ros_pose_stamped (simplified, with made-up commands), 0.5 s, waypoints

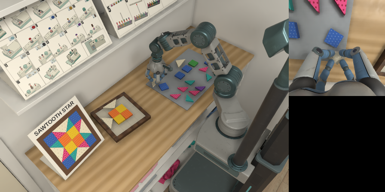R 590 -55 63, 0 0 -100, 66 75 0, 28, tips 0 -21 158, 22 0 158, 0 26 159, -25 0 159. Base. Camera -102 852 1229, 43 -49 -76, -76 -65 -1
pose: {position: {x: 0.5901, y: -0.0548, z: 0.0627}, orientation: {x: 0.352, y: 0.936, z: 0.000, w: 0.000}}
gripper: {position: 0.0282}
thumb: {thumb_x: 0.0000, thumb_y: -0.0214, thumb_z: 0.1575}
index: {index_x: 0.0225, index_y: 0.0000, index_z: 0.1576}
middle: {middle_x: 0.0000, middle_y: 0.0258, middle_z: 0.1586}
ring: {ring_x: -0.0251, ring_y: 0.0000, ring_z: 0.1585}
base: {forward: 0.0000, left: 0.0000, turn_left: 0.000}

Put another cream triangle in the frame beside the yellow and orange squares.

pose: {position: {x: 0.5471, y: 0.1036, z: 0.0729}, orientation: {x: 0.396, y: 0.918, z: 0.002, w: -0.002}}
gripper: {position: 0.0136}
thumb: {thumb_x: 0.0000, thumb_y: -0.0144, thumb_z: 0.1545}
index: {index_x: 0.0132, index_y: 0.0000, index_z: 0.1537}
middle: {middle_x: 0.0000, middle_y: 0.0131, middle_z: 0.1534}
ring: {ring_x: -0.0128, ring_y: 0.0000, ring_z: 0.1535}
